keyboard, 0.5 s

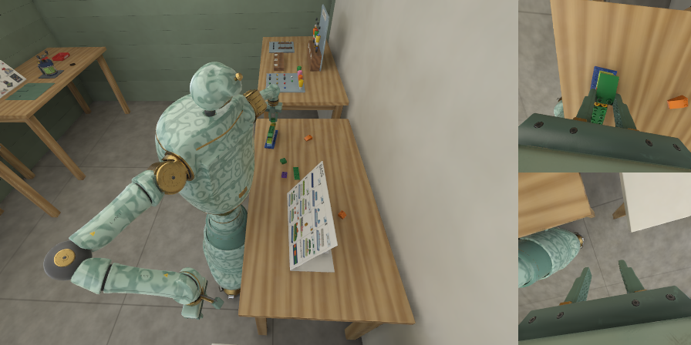R -223 909 213, 0 100 -1, -9 -1 -100, 50. L 64 970 1340, 2 100 1, 98 -1 -20, 31. Base. Camera 1087, -2 74 67, 100 3 0

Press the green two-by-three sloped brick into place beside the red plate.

L> a2 f13 s6 x10
